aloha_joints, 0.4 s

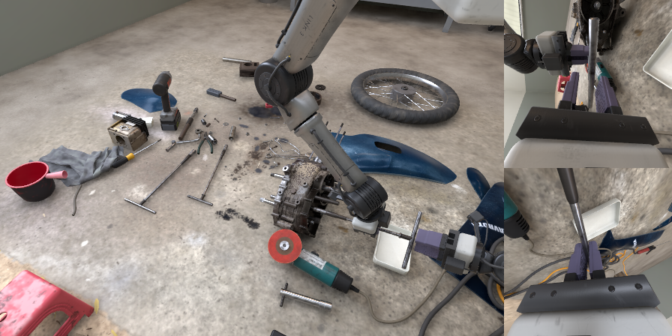R joints -23 26 -52 89 28 -48 -29, 9 -100 174, -24 37 -90, -87 32 36, 8. L joints -15 9 -33 62 -96 73 147, 61 5 204, -42 -87 -25, -6 31 -95, 30. Torso joints 11. Base. Camera 541 -349 839, -73 -11 -68, -16 99 0
[-0.268, 0.155, -0.576, 1.084, -1.668, 1.279, 2.568, 0.32, -0.403, 0.452, -0.900, 1.556, 0.489, -0.843, -0.503, 0.09, 0.011, 0.000, 0.000, 0.000]

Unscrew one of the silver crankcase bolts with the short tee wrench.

[-0.264, 0.174, -0.583, 1.094, -1.651, 1.281, 1.653, 0.32, -0.404, 0.452, -0.902, 1.552, 0.495, -0.834, -0.508, 0.00, 0.011, 0.000, 0.000, 0.000]
